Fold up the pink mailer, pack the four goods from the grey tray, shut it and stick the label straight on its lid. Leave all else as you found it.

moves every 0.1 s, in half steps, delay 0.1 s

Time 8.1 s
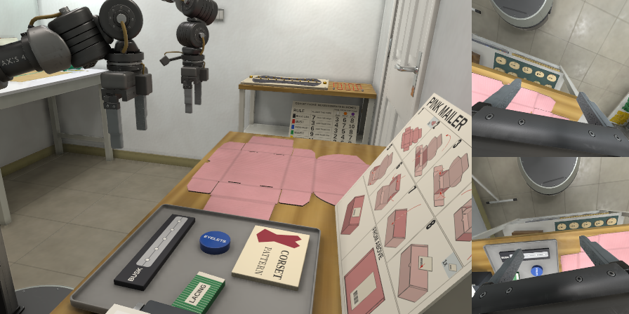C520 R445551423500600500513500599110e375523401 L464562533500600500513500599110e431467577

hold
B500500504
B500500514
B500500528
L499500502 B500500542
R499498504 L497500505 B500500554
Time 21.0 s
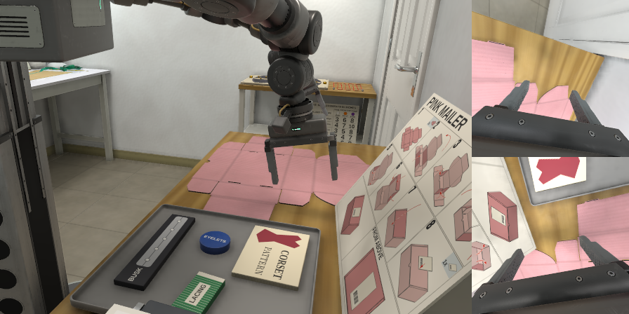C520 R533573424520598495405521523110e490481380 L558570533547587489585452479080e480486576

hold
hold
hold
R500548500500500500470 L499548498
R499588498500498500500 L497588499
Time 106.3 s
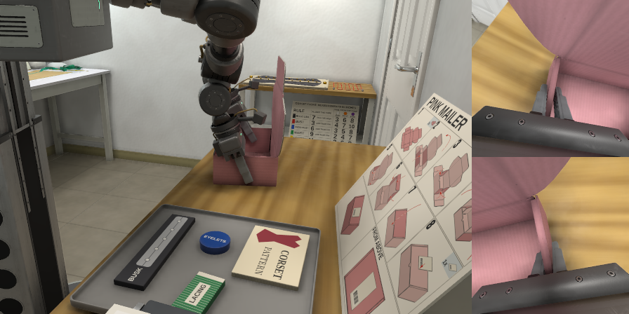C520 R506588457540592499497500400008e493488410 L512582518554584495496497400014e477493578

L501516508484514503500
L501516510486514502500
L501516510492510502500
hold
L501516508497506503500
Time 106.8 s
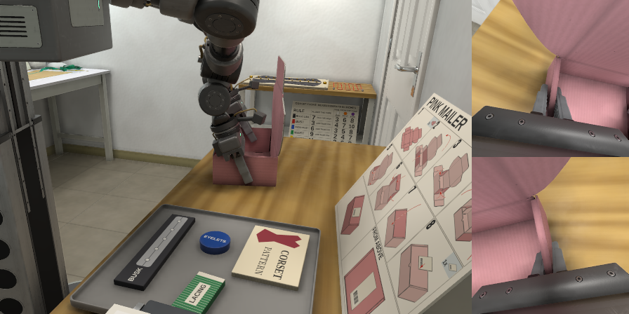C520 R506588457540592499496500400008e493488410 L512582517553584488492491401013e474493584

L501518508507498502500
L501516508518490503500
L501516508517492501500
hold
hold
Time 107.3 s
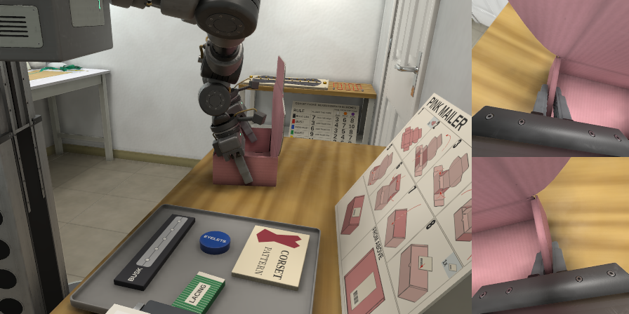C520 R506588457540592499496500400008e493488410 L512582518554584496496498400012e477493578

hold
hold
L501514508503500503490
L500508506492508502500
L500502506480514504500
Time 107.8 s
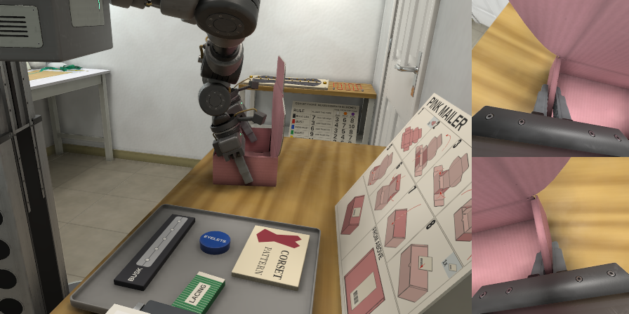C520 R506588457540592499496500400008e493488410 L512582518554584495496497400010e477493578

L500498506482514502500
L499498504486512502500
L497502503503502503500e506490494
L496502501514494504500e527490453
L497502499511494503500
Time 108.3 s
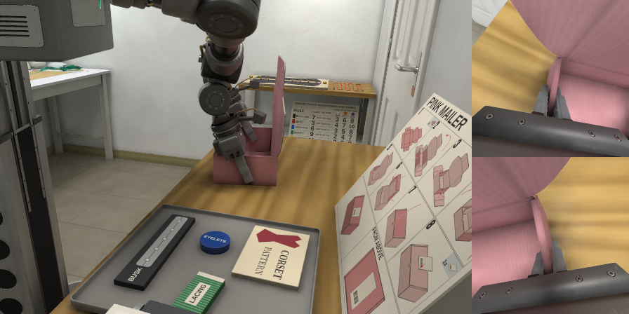C520 R506588458540591499496500400008e493488410 L512582518554584495495497400009e476492581

hold
hold
hold
hold
L501510502
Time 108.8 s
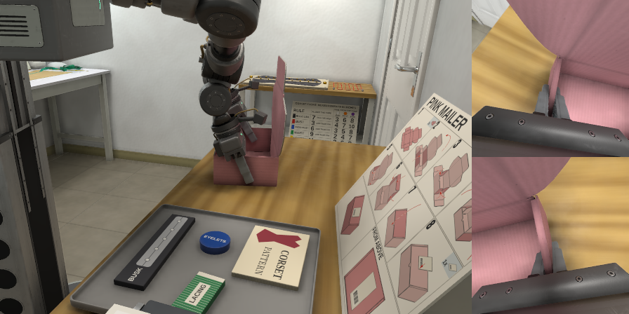C520 R506588457540592499497500400008e493488410 L512582518554584498497500400008e479492576

L501520502
L501530502501500502500
L499538503501500502509
L499548503501500502490
L499556503
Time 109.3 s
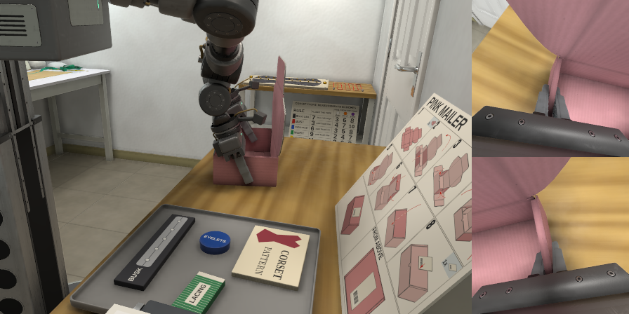C520 R506588457540592499496500400008e493488410 L512582518554584498496500400008e478492576

L499558503501500502509
hold
hold
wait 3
R505502496 L505514503
R505500496 L503504501500500494516
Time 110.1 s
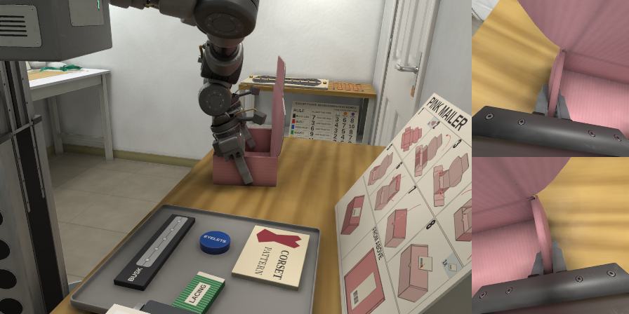C520 R506588457540592499496500400008e493488410 L511586518551586498496500400009e478495576

L503502501
R505500496
hold
L500498500500500494500
L487462500e506476500
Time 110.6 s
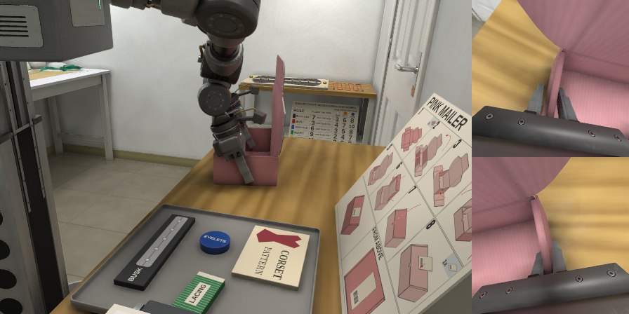C520 R506588457541591499497500400008e493488410 L511586518551586498497500400025e478495576

L473424502499502498500e512448505
L479408513493504504500e496434539
L490422528485508513500e467440580
L506440544478510522500
L517454553475512525500
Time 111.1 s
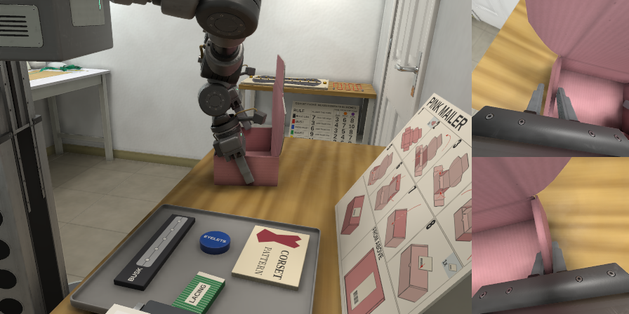C520 R506588457542591500497502400008e493488410 L507571520549587493494495400026e477484583

L529456564475512525500
L536458572474510523500
L537460562470510524500
L540472550470510524500
L544476551471510526500
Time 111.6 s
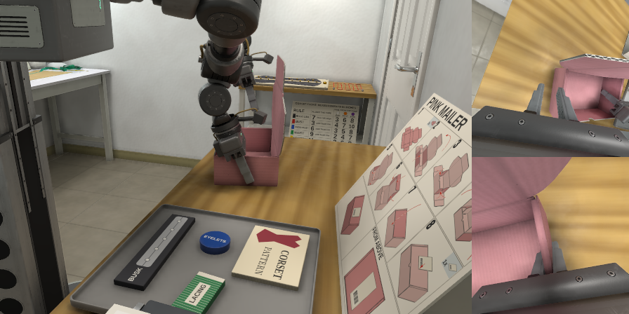C520 R506588456541591499497500400009e493488410 L513561533527590467489469406025e461477604

L540476546472508524500
L526482529480504517500
hold
L500500500
hold
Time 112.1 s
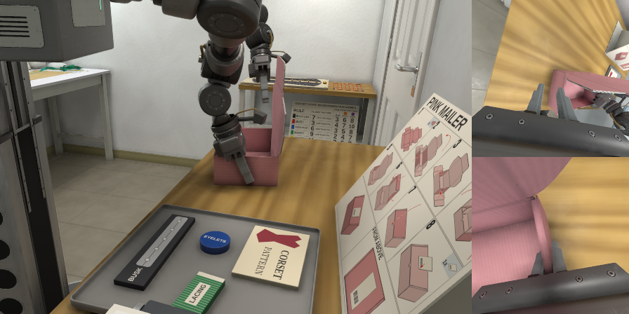C520 R506588456541591499497500400008e493488410 L521556542510586449490450414025e461476605

hold
hold
hold
L497500499
hold
hold
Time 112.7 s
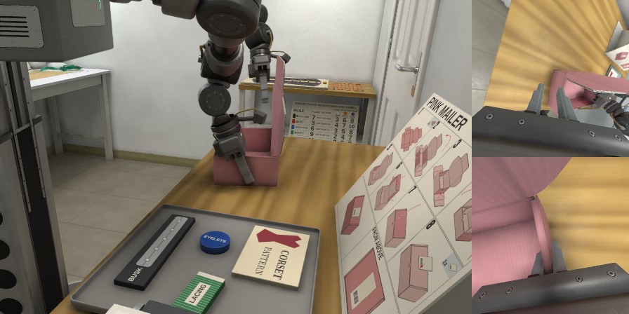C520 R506588456541591499497500400008e493488410 L520556542511586450490451414025e460476605

hold
L521500493496500508500
L542500486492502515500
L555500480490502520500
L553500476492500520474
L531498454494500508500
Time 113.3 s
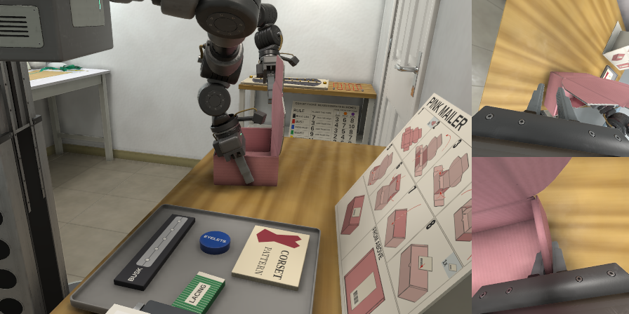C520 R506588456541591499497500400008e493488410 L527556540503584446494446416025e468477597

L507498437499500496500
L479500450502500487500
L466500480504498480500
L458500501503498478500e448500561
L459500503503500476500e453498555
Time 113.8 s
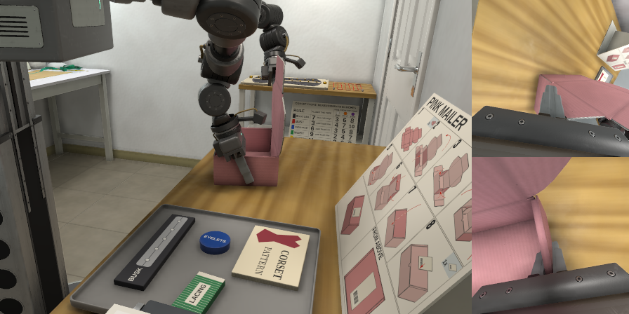C520 R506588456541591499497500400008e493488410 L529556530504583445493445417000e470478594

L462500493506500475500e458506545
L463502483509498476500e465510535
L465498478511496475500
L467498475511496475500
L471502469513494477500
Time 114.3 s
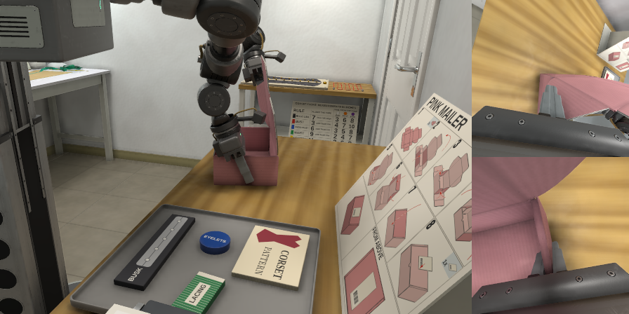C520 R506588457542591500498500400008e493488409 L518556528525584451483454413000e460479605

L477500463515494476500
L482500458518492477500
L484500457518492477500
L491502459517490480500
L498502463516490484500
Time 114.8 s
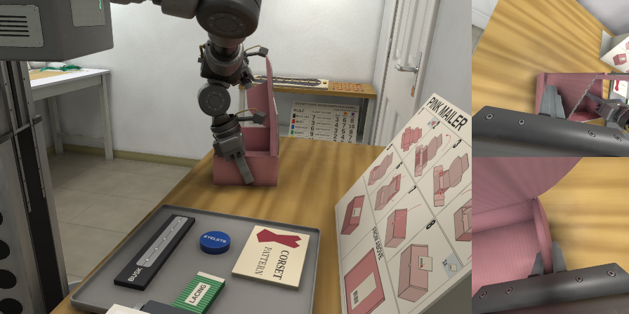C520 R506588456541591500498500400008e493488409 L513556520545582465481470407000e463481601

L503502465517490486500
L507502462518490486500
L521504453520486485500e575480381
L539502445525482486500
L555500448523482488500
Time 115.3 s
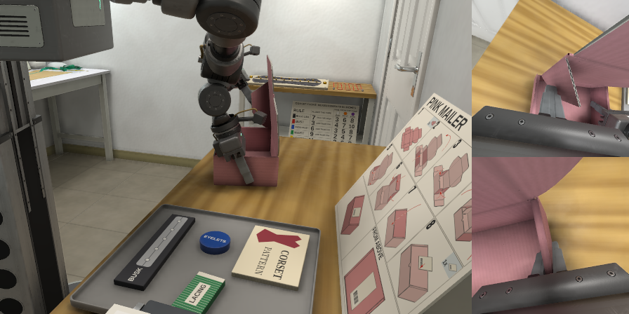C520 R506588456541591499497500400008e493488409 L514556511559579482487486402000e477480583

L561498461518486492500
L542500482511492496500
L516500499
L482500514495504504500
L459500528485510507500
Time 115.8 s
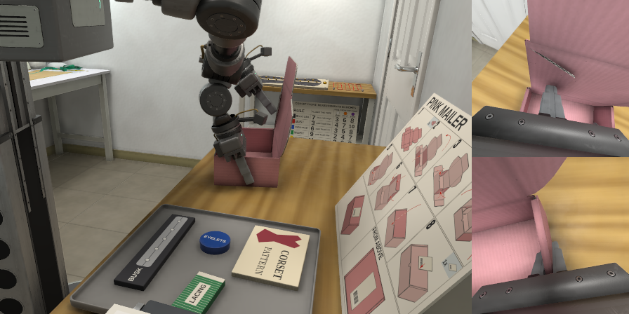C520 R507588456540591498496500400008e493488409 L524556503564577498497500400000e487476561

L445500537482514510500
L445500543483514512500
L461500548483514514500
L481502552483512514500
L493502555482512516500
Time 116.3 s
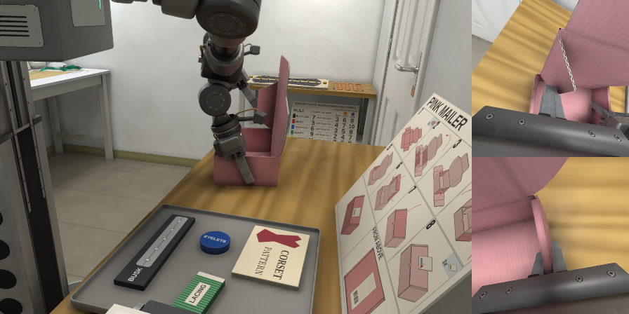C520 R507588456541591499497500400008e493488410 L512556512557580482487486402000e476479584

L491502551486510515536
L473506534500500513500
L451514512518490511500e536472461
L439524495528486510500
L437534489530486507500
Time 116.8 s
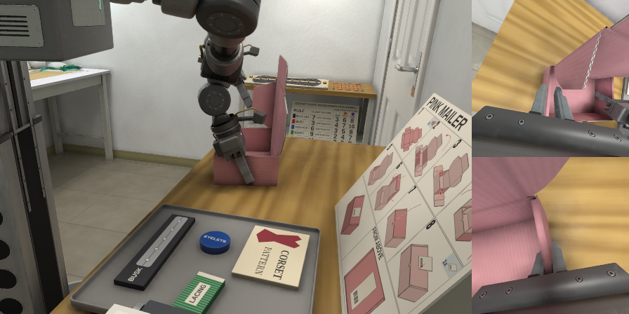C520 R506588457541591499497500400008e493488410 L508557522547585474485479403016e467478597

L436552485525486506500
L441568486521490506500e563508372
L469576489514494504500e540526416
L502572493e506554473
L522572497e487568511
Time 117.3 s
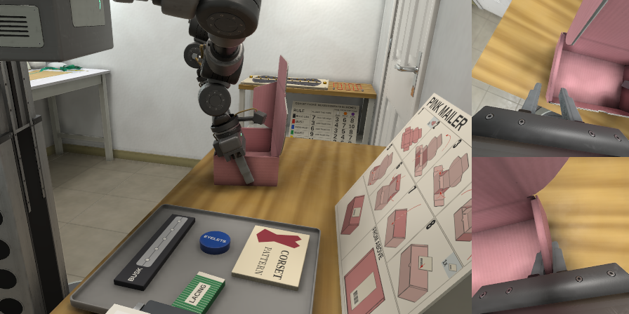C520 R506588456541591499497500400008e493488410 L493571519543590498496499400036e483479572

L528564501
L521542501
hold
hold
L498498501500500500464
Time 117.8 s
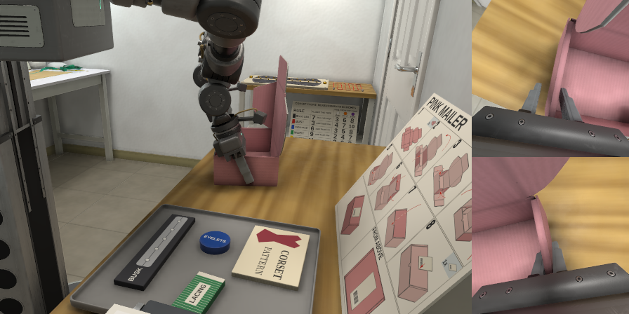C520 R506588456541591499497500400008e493488410 L498584519542591499497500400036e480490573

hold
hold
hold
hold
hold
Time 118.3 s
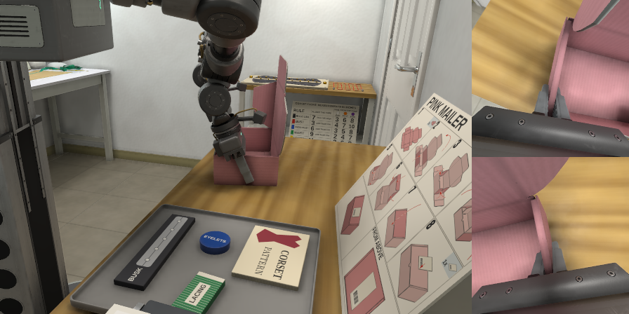C520 R506588457541591499497500400008e493488410 L497583518542591498497500400009e480490573

hold
hold
R500500500500500500500
hold
hold
L501500502
R500500500
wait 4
R500500500500500500535
hold
hold
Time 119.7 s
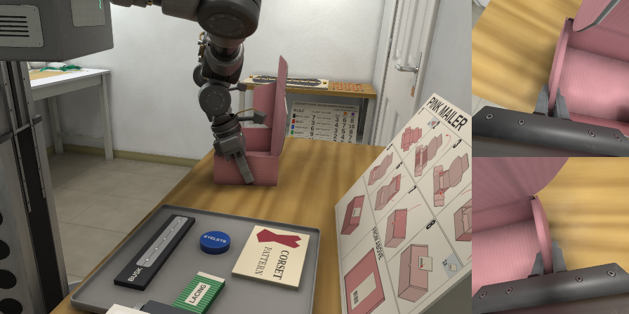C520 R506588457541591499497500400008e493488410 L497583519542591498497500400009e480490574

hold
hold
hold
R491480499499500496500
R473444496
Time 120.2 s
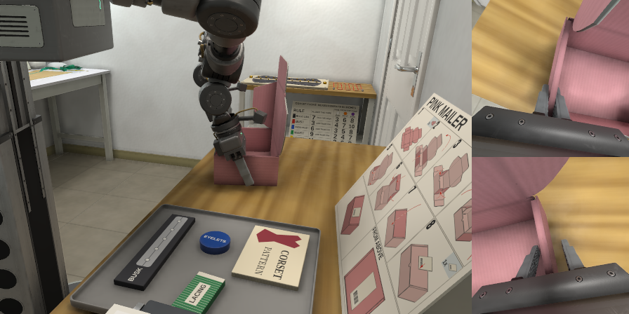C520 R506588457541591499497500400043e493488410 L497583519542591498497500400009e480490574

R461416492501502497500
R458410482505510503500e507416502
R466426461509524508500e508412485
R477450436513542515500e503436444
R487470416519554519500e499466399
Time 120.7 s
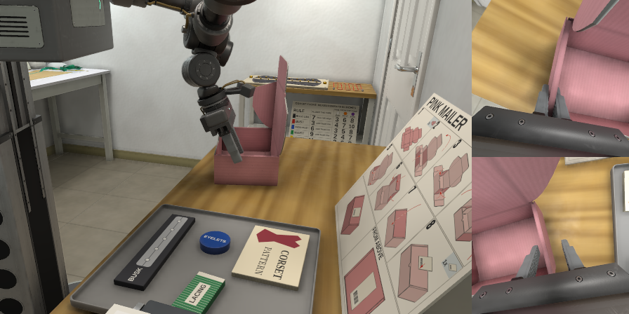C520 R498571453540592499490503401043e494473410 L497583519542591499497500400009e480490574

R494482410521560520500e489480377
R501486407521562518540
R509490411515562514540
R517496410513562513540 L499500490499498498500
R522502413510562511540 L499500471499492498500
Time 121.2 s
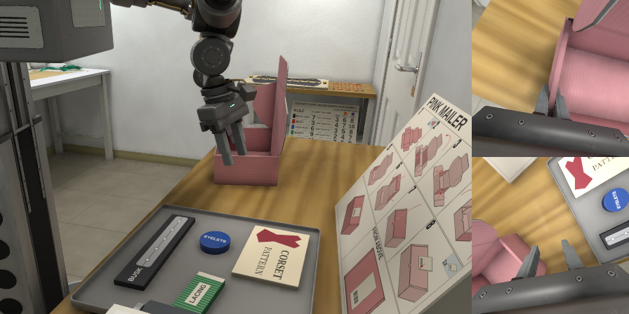C520 R498566431525597498442513420049e491467382 L497583519542591499497500400009e480490574

R528506411508564512540 L500500454500488500500
R530508410508564510532e468502426 L502500447500486500500
R530508412508564510500e468500433 L500500448500486500500e524496419
R530506412508564510500e466500435 L500500449499488498500e524484412
R529504415509564510500 L500500462500490500500e516484427
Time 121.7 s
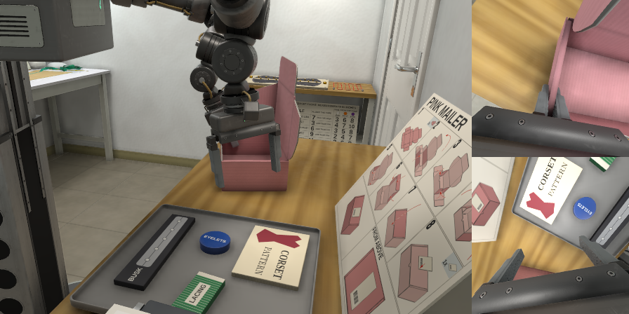C520 R504567409513599495407511464110e483468362 L497583509542591502506500400009e485491559

R530504412509564510500 L500500479e508490460
R530508417508562510500
R530512423508562510500
R523526440507550508500
R513552462504528505500
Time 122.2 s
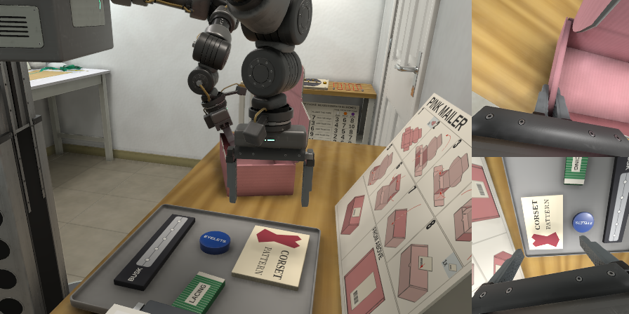C520 R511568390503600498401503513110e475470349 L497584503542591504511500401009e487489550

R506554485
R501532496
hold
L501498502501500497500
hold
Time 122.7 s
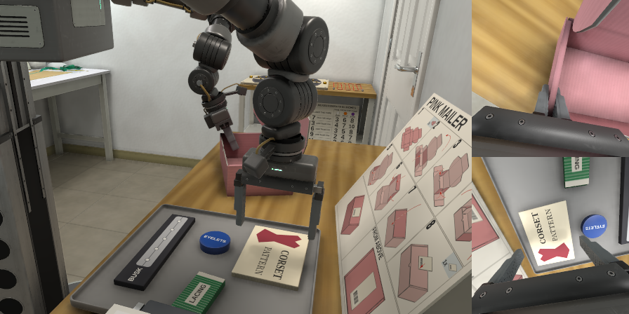C520 R514577383500600500405500530110e475476349 L497584504542591504511500401009e487489550

R500500500
R500506500
R502536499500498500500
R504564501 L500500500
R502568499
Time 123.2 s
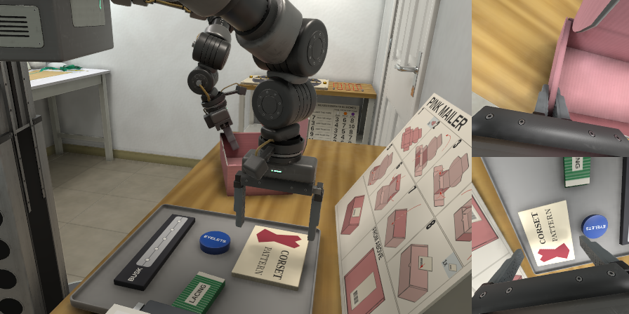C520 R514578383500600500405500530110e475477349 L497583504542591504510500401009e487489549

R502548499e504524511
R500524500499500498500
hold
R498500501
hold
